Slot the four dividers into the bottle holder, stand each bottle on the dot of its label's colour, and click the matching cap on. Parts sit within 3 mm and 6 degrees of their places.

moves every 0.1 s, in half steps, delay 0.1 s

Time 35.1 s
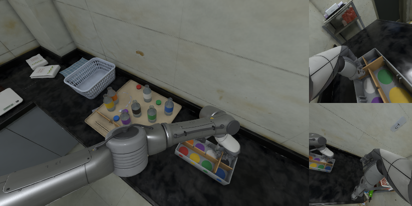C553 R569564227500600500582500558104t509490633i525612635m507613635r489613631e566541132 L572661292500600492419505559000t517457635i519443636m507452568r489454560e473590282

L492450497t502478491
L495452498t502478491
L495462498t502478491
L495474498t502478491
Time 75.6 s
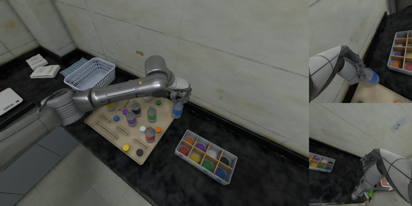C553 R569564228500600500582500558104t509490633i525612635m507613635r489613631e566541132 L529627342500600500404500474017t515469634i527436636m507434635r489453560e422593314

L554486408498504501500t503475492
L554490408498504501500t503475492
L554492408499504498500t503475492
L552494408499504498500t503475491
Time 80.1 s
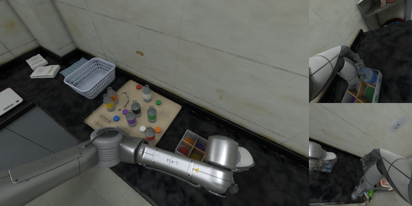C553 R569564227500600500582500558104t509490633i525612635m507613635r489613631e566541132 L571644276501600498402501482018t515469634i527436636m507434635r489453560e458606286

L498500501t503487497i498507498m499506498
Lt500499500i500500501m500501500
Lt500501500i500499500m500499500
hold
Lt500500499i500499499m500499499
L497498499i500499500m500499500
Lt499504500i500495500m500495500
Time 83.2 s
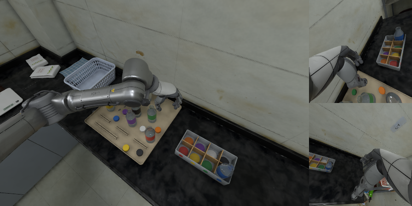C553 R569564228500600500582500558104t509490633i525612635m507613635r489613631e566541132 L507621337500600499404500471052t513483634i526415635m507415635r489456571e398593316

L429524565
L440532554
L455538539
L474534521
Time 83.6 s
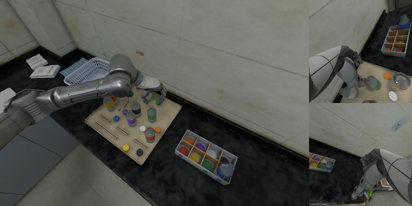C553 R568564228500600500582500558104t509490633i525612635m507613635r489613631e566541132 L494628349500600499404500470052t513483634i526415635m507415635r489456571e387592315

L487526510503498501500
L496512501
L499504496
L499498496500500500500
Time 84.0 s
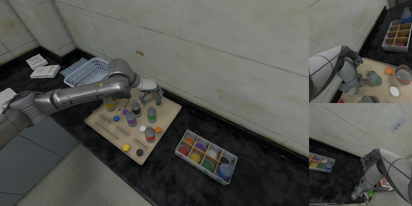C553 R569564228500600500582500558104t509490633i525612635m507613635r489613631e566541132 L492632350500600500405500470052t513483634i526415635m507415635r489456571e386594314

hold
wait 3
L500498496
L502496495
hold
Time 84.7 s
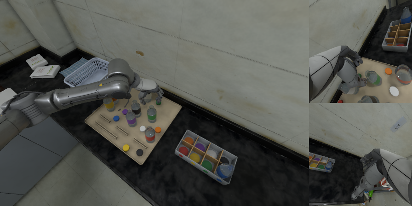C553 R569564228500600500582500558104t509490633i525612635m507613635r489613631e566541132 L492632350500600500405500470052t513483634i526415635m507415635r489456571e386594314

hold
L499498498
hold
L499504498t501496500i500503500m499503500
L499518496t501495500i500505500m499504500
L499534496m500504500
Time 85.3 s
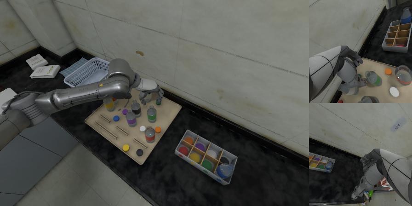C553 R569564228500600500582500558104t509490633i525612635m507613635r489613631e566541132 L493634350500600500405500470046t514480634i526418635m507418635r489456571e386595314

L499546496t501496500i500504500m500504500
L499546498i500504500m500504500
L499538496t500497500i500504500m500504500
L499522496t500497500i500504500m500504500
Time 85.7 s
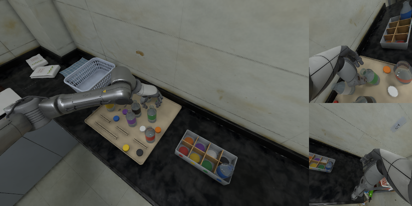C553 R569564228500600500582500558104t509490633i525612635m507613635r489613631e566541132 L493642350500600500405499470038t514477634i526423635m507422635r489456571e386599312

Lt500497500i500504500m500504500
Lt500497500i500504500m500504500
Lt500497500i500504500m500504500
Lt500497500i500504500m500504500
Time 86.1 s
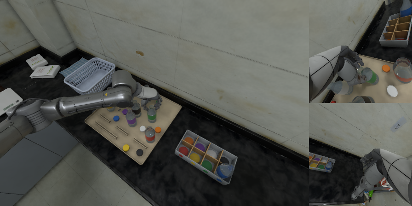C553 R569564228500600500582500558104t509490633i525612635m507613635r489613631e566541132 L493644350500600500405500470029t515473634i526428635m507428635r489456571e386600312

Lt500497500i500504500m500504500
Lt501497500i500504500m500504500
Lt501496500i500504500m500504500
Lt500501500i500504500m500499500
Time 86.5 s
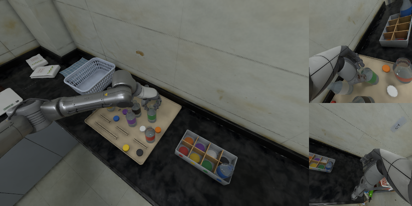C553 R569564228500600500582500558104t509490633i525612635m507613635r489613631e566541132 L493644350500600500405500470022t515471634i526433635m507431635r489456571e386600312

Li500505500
Lt501490498i499503499m500505498r500500499
L499498498t502481495i499505498m500509497r500500497
Lt501486497i499503498m500506498
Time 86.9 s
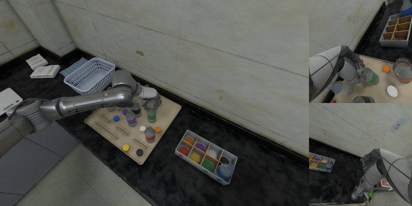C553 R569564228500600500582500558104t509490633i525612635m507613635r489613631e566541132 L493644350500600500405500470019t515469634i526435635m507432635r489456570e386600312

L499490498t501485496i499506498m500507498r500500497
L501476497t501483495i498508497m499509497r500500497
L508460488t501483495r500500497
L520450475t501483495r500500497
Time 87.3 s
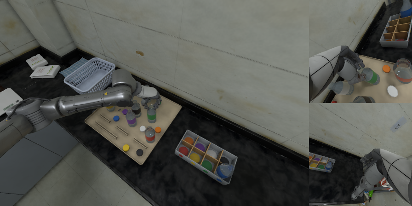C553 R569564228500600500582500558104t509490633i525612635m507613635r489613631e566541132 L493641350500600500405500470019t515468634i525435635m506432635r489456567e387598312

L536446460500502500500t501483495r500499497
L555448444t501483495r500499497
L565454431500502500500t501480494i499509497m500510496r500499497
L569462425500504500500t502478493i499510497m500512495
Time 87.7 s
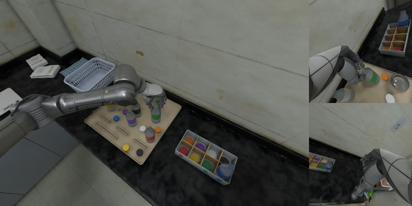C553 R568564228500600500582500558104t509490633i525612635m507613635r489613631e566541132 L502631340500600500404500470018t515468634i525435635m506432635r489455563e395597314

L571468425500506500500t502476492i498512496m500513495r500499498
L571474425t502476492i498511496
L573476424499504498500t502476492r500499499
L573478424499506498500t502476491m500513494
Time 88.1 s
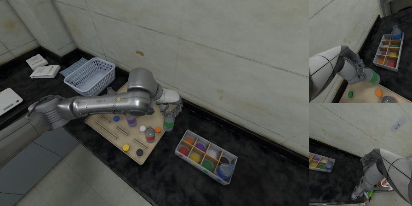C553 R569564228500600500582500558104t509490633i525612635m507613635r489613631e566541132 L518625325500600500404500473018t516468634i526436635m506433635r489454560e411599313

L573480424499506498500t501479493i498509497m500511495
L573480424500506500500t500483495i498507498m500509496
L572482422500506500500t500483495
L571484425499504498500t500483495
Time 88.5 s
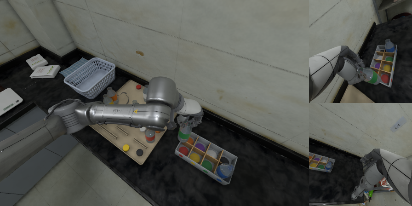C553 R569564228500600500582500558104t509490633i525612635m507613635r489613631e566541132 L535621309500600500402500478018t515468634i526435635m507432635r489454560e428599309

L571486425499504498500t500483495
L571488425499504498500t500483495
L565492429501504497500t501482495m499510496
L554500440t501479494i498509497m499512495e561492469
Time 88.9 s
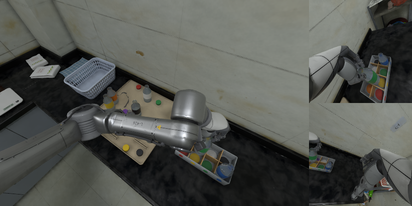C553 R569564228500600500582500558104t509490633i525612635m507613635r489613631e566541132 L550618293500600499402500481018t515468634i526435635m507432635r489454560e445598302

L539508457500502500500t501477492i498510496m500513494
L521516477t501476492i498511496
L506514489t501479493i499509497m500512495
Lt500483495i499507498m499510496
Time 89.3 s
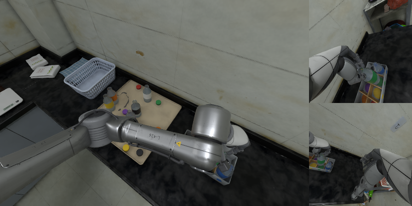C553 R569564227500600500582500558104t509490633i525612635m507613635r489613631e566541132 L558621285500600499402500482018t515468634i525436635m507433635r489454560e450598298

Lt500483495
Lt500483495
Lt500483495
Lt500483495
Lt500483495
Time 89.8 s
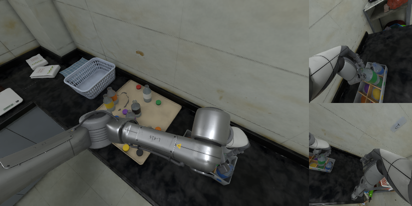C553 R569564227500600500582500558104t509490633i525612635m507613635r489613631e566541132 L558621285500600499402500482018t515468634i526435635m507432635r489454560e450599298

L496500501t500483495
L494500502t500483495
L496498501t500483495
Lt500483495
Lt500483495
L497498499502500499500t500483495
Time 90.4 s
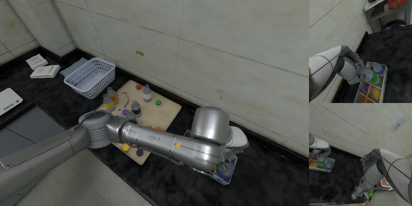C553 R569564227500600500582500558104t509490633i525612635m507613635r489613631e566541132 L558621285500600499402500482018t515468634i526435635m507432635r489454560e450599298

L499500498504500499500t500483495
L499502496507500495500t500483495
Lt500483495
Lt500483495
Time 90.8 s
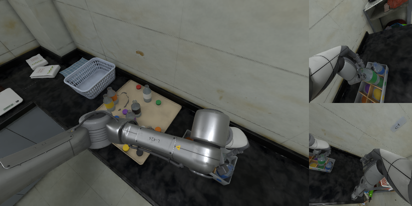C553 R569564227500600500582500558104t509490633i525612635m507613635r489613631e566541132 L558622285502600503402503482018t515468634i526435635m507432635r489454560e449600298

Lt500483495
Lt499483495
Lt499484496i499506498
L497506497t499486496m500509496
L497516497501500502500t499486496i499505498
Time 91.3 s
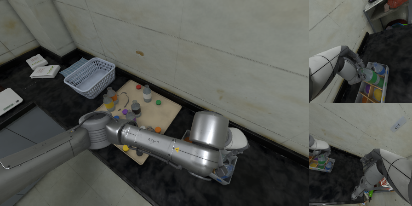C553 R569564227500600500582500558104t509490633i525612635m507613635r489613631e566541132 L558623285503600503402503482018t515469634i526435635m507433635r489454560e449600298

L497528497t499487496
L499538498t499487497i499504499m500508497
L497544499t499487497
L497542499t499488497i499503499m499507497
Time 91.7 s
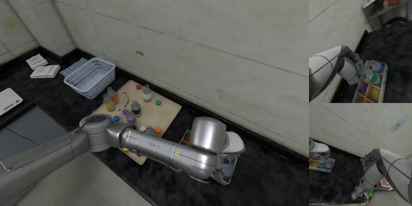C553 R569564227500600500582500558104t509490633i525612635m507613635r489613631e566541132 L558630284501600503402502482019t515469634i526435635m507433635r489454560e448604296

L498542501t499488497
L498544501t499488497
L498540501t499488497
L498536501t499488497
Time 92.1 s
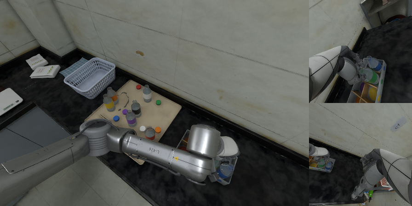C553 R569564227500600500582500558104t509490633i525612635m507613635r489613631e566541132 L558640285501600503402502482019t515469634i526435635m506433635r489454560e447608294

L497528499t499488497
L497518499t499488497
Lt499488497
Lt499488497
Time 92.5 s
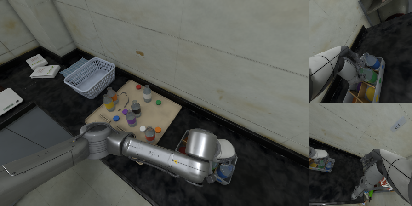C553 R569564227500600500582500558104t509490633i525612635m507613635r489613631e566541132 L558644284502600503402502482019t515469634i526435635m506433635r489454560e446610293

Lt499487496i499504499m500508497
L498500501t498488497m500507497
Lt499491498i500503499m500505498
Lt499497500i500501500m500502500
L497502499t500501500i500499500m499500500
L497500499m500499500
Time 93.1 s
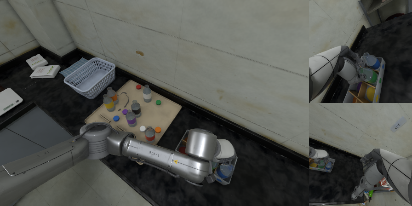C553 R569564227500600500582500558104t509490633i525612635m507613635r489613631e566541132 L559644285502600503402502482021t515470635i526434635m506432635r489454560e446610293

Lt500501500i500499500
Lt500501500i500499500m500499500
Lt500503500i500497500m500497500
Lt499506500i500491500m500493500r500501503
Lt499508500i500488500m501491500r500502506
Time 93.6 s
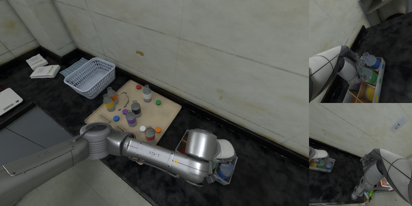C553 R569564227500600500582500558104t509490633i525612635m507613635r489613631e566541132 L558645285502600503402502482026t515473634i526432635m506429635r489454560e446610293

Lt499509499i500487500m501489500r500503507
L498494501i500490500m500491500r500501506
L498482501t499504500m500495500r500500505
L496466500
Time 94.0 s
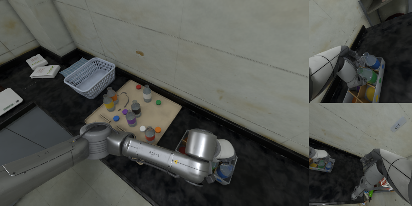C553 R569564227500600500582500558104t509490633i525612635m507613635r489613631e566541132 L558644285502600503402502482049t513482634i526416635m507416635r489456568e446609293

L489444504r500500502
L482426514500498500500
L462422530500496500500e482464537
L442428549498494501500
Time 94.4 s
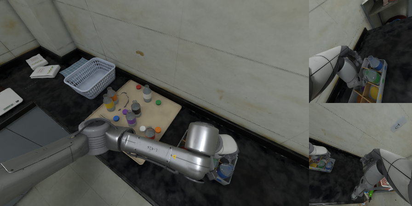C553 R569564227500600500582500558104t509490633i525612635m507613635r489613631e566541132 L556632287502600503402503481052t513484634i526415635m507416635r489456571e444604298

L425442562498492501500
L419458568498490501500
L415472572499488503500
L413480573497488503500
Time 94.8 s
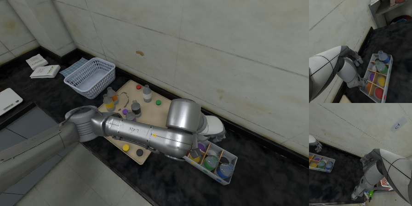C553 R569564228500600500582500558104t509490633i525612635m507613635r489613631e566541132 L540620300502600503403503475052t513484634i526415635m507416635r489456571e430600308

L412486571497488503500
L412492571499488503500
L413496573499490503500
L411498574498490501500
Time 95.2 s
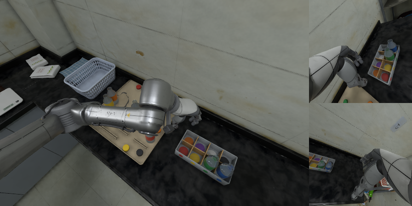C553 R569564228500600500582500558104t509490633i525612635m507613635r489613631e566541132 L522618315501600502406501466052t513484634i526415635m507416635r489456571e411598313

L412500571498490501500
L412502571499492503500
L414502571499494503500
L415502572500494500500
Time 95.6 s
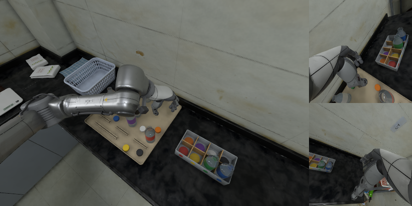C553 R569564228500600500582500558104t509490633i525612635m507613635r489613631e566541132 L503619331500600500408501460052t513484634i526415635m507416635r489456571e392595315

L414506571500494500500
L414510571
L416518570
L419524567501498502500
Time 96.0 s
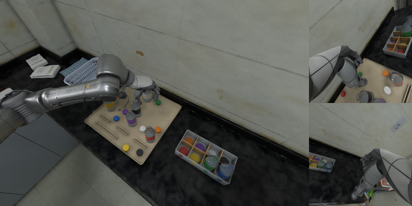C553 R568564228500600500582500558104t509490633i525612635m507613635r489613631e566541132 L484621347500600500409500458052t513484634i526415635m507416635r489456571e376590314

L430532556
L446536543
L469534525
L485528510
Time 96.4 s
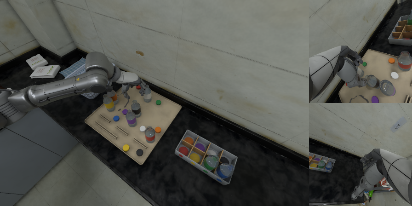C553 R568564228500600500582500558104t509490633i525612635m507613635r489613631e566541132 L471628359500600500410500457052t513484634i526415635m507416635r489456571e368589312

L494516500
hold
hold
hold
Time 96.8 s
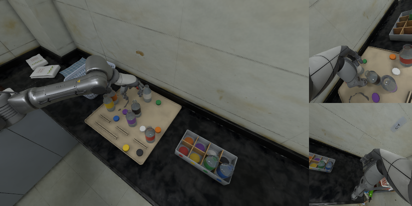C553 R568564228500600500582500558104t509490633i525612635m507613635r489613631e566541132 L470632359500600500410500457052t513484634i526415635m507416635r489456571e367590311

hold
L501496497
L502496495
hold
L500496496
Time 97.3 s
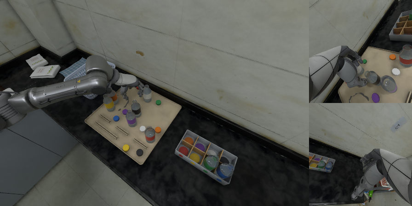C553 R569564228500600500582500558104t509490633i525612635m507613635r489613631e566541132 L470631359500600500410500457052t513484634i526415635m507416635r489456571e368590311

hold
hold
L499510498t500498500i500502500m500502500
L499526498t501494500i500505500m500505500
L499542496m500505500
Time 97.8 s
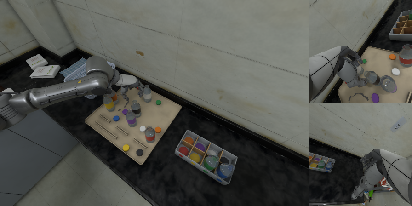C553 R568564228500600500582500558104t509490633i525612635m507613635r489613631e566541132 L470634359500600500410500457047t513481634i526417635m507418635r489456571e368591311

L499550496t501495500i500505500m500505500
L499542496t501496500i500505500m500505500
L499528498t501496500i500505500m500505500
L500512496t501496500i500505500m500505500
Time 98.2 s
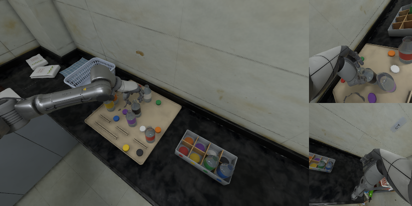C553 R568564228500600500582500558104t509490633i525612635m507613635r489613631e566541132 L470644359500600500410499457033t514475634i526425635m507425635r489456571e368596309

L499502496t501496500i500505500m500505500
Lt501496500i500505500m500505500
Lt501496500i500505500m500505500
Lt501495500i500505500m500505500
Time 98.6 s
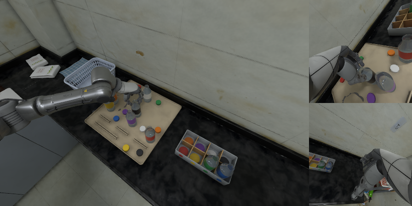C553 R568564228500600500582500558104t509490633i525612635m507613635r489613631e566541132 L470644359500600500410500457024t515471634i526431635m507431635r489456571e368596308

Lt501495500i500505500m500502500
Lt500501500i500505500m500500499
Lt500498499i500501500m500502499
Lt501488497i499504499m500507498r500500499
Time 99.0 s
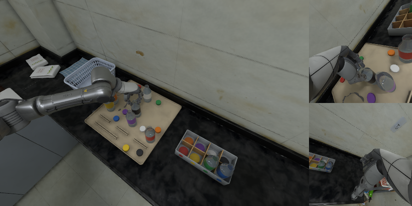C553 R569564228500600500582500558104t509490633i525612635m507613635r489613631e566541132 L470644359500600500410500457021t515471635i526435636m507432635r489456571e368596308

Lt502479494i498507497m500509497r500500497
Lt502479494i498508497m500509496
Lt502480494i498509497m499510496r500500497
L501496497t502480494r500500497
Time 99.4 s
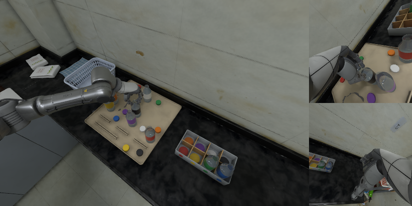C553 R568564228500600500582500558104t509490633i525612635m507613635r489613631e566541132 L470644359500600500410500457018t515468634i526434635m507433635r489456568e368596308

L501484497t502480494m499511496r500500497
L501468497t502480494r500500497
L506446493t502480494r500499497
L516432485t502479493i499510496r500499497
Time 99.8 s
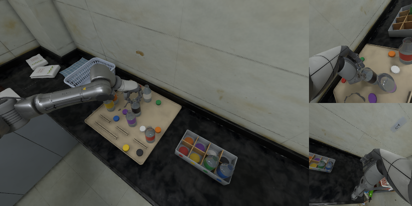C553 R568564228500600500582500558104t509490633i525612635m507613635r489613631e566541132 L471638359500600500410500457018t516468634i525434635m506433636r489456564e368594310

L538430472499502498500t502478493m500511495r500499497
L562436456t502478493r500499498
L577448446500504500500t502478493i498510497
L583456444500506500500t502475492i497511497m500512495r500499499
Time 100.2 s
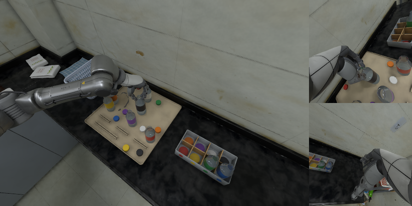C553 R569564228500600500582500558104t509490633i525612635m507613635r489613631e566541132 L483625351500600500409500459017t516468634i526435635m506433635r489454561e377591314

L587464442500506500500t502474491i497512496m500513494
L587468442500506500500t502474491
L586470440499506498500t502474491
L586472440499506498500t502474491
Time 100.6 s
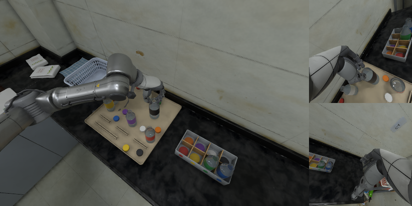C553 R569564228500600500582500558104t509490633i525612635m507613635r489613631e566541132 L504618338500600500407500463018t516468634i526435635m507433635r489454560e394593316

L588476439500508500500t502474491
L588476439500508500500t502474491
L588478439499508498500t502474491
L588478439501508497500t502474491
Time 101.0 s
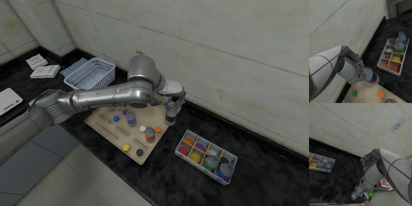C553 R569564228500600500582500558104t509490633i525612635m507613635r489613631e566541132 L521614327500600499405500468018t516468634i526435635m507433635r489454560e413593315

L588480439501508497500t502474491
L586482440499508498500t502474491
L586482440499508498500t502474491
L588484439501506497500t502474491
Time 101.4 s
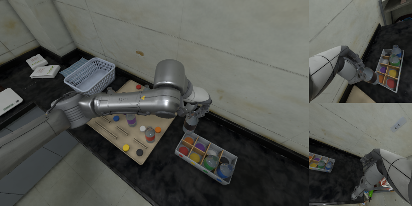C553 R569564228500600500582500558104t509490633i525612635m507613635r489613631e566541132 L540610314500600499404500474018t516468634i526435635m507433635r489454560e433591311

L588488439502506499500t502474491
L588492439500506500500t502474491
L588496439499506498500t502474491
L588502439501506497500t501474491
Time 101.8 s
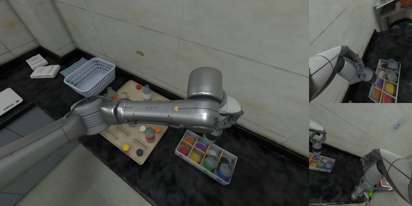C553 R569564228500600500582500558104t509490633i525612635m507613635r489613631e566541132 L560609301500600499402499478018t516468634i526435635m507433635r489454560e452588303

L585512443501506497500t501474491
L578524448t501474491
L561540459501502497500t501474491i498511496
L540548471t501474491
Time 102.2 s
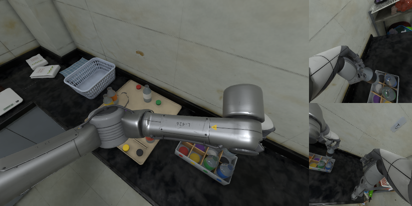C553 R569564227500600500582500558104t509490633i525612635m507613635r489613631e566541132 L577614290499600499402499481018t516468634i526435635m507433635r489454560e467586291

L518544486t501474491
L503532497t501474491
L496518501t501474491
Lt501474491
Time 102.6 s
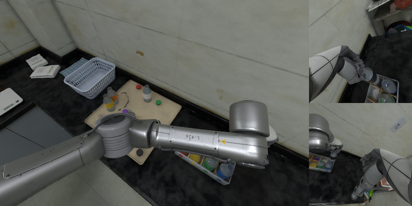C553 R569564227500600500582500558104t509490633i525612635m507613635r489613631e566541132 L580621288500600499402500481018t516468634i526435635m507433635r489454560e468589288

Lt501474491
Lt501474491
Lt501474491
Lt501474491m499514494
L494498500t501474491
L493498503t501474491
